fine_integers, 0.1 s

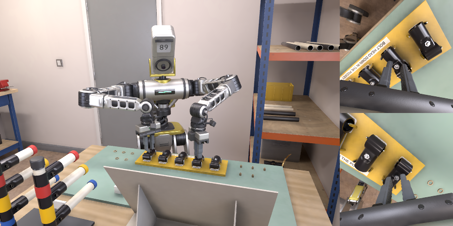R 389 -129 78, 0 0 -100, 40 -92 0, 20. L 501 82 71, 0 0 -100, 99 17 0, 20. Base. Camera 1484 -220 582, -94 17 -29, 18 98 -2
38930,-12888,7786,-30762,-6342,-16,2004,50094,8232,7092,-20249,-23999,8,2003,0,0,0

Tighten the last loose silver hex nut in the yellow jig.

38973,-12928,7085,-30278,-8344,-15,2004,50076,8193,7066,-20273,-23991,9,2003,0,0,-1
